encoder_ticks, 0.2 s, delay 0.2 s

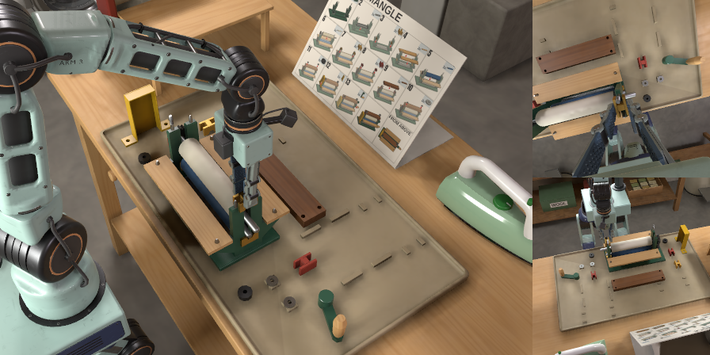R joints -25 3 -33 120 2 58 -8, 390 -39 204, -1 1 -100, -1 -100 -1, 25. Torso joints 368. Base. Camera -9 -695 1112, 37 55 -75, 83 -56 0
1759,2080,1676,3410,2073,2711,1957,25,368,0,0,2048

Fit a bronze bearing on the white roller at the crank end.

1758,2080,1677,3419,2070,2697,1960,0,369,0,0,2048
